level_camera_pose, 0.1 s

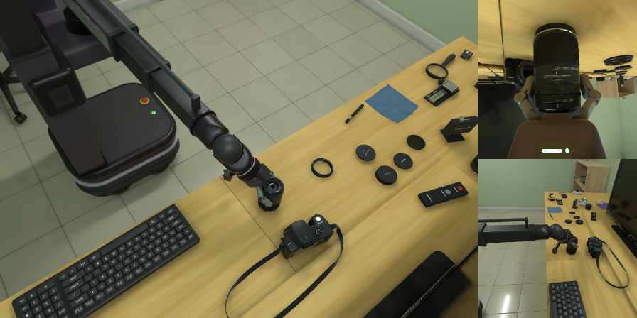R 140 827 457, 67 71 -23, 33 0 94, 63. Camera 889, 4 82 57, 100 -5 0
R535707364567571477533500594063

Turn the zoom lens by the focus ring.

R535707364567571476533501594070
